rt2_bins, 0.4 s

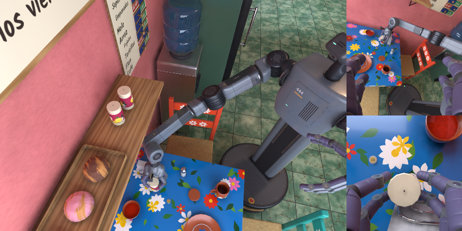R 840 -191 71, 20 24 -95, 77 -64 0, 49, tips 22 -34 176, 22 34 176, -22 34 176, -22 -35 176. L 398 202 620, 32 -72 -62, -73 -61 32, 151, tips 22 88 176, 22 -88 176, -22 -88 176, -22 88 176. Camera 950 202 1302, -30 -50 -81, -85 52 0

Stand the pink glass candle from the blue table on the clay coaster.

0 128 128 128 128 128 128 196 128 132 128 128 123 128 128 123 128 128 133 128 128 128 128 128 128 128 0 128 128 128 128 128 128 128 128 128 128 128 128
